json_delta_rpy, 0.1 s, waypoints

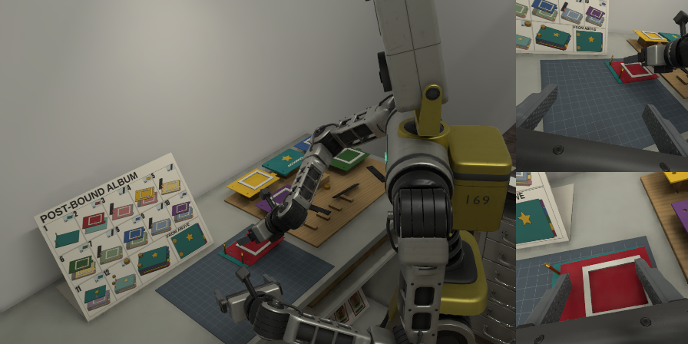R 477 -152 48, 67 -38 -64, -49 -87 0, 82. L 425 147 126, 50 -78 -37, -84 -54 0, 110. Base. Camera 134 1005 973, 22 -83 -51, -97 -21 -8

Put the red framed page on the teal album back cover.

{"right": {"position": {"x": -7.9, "y": -6.6, "z": 0.9}, "rotation": {"roll": 0.0, "pitch": 0.0, "yaw": 0.5}, "grip": 0.95}, "left": {"position": {"x": 0.0, "y": 0.0, "z": -0.1}}, "base": {"forward": 0.1, "left": 0.0, "turn_left": 0.1}}
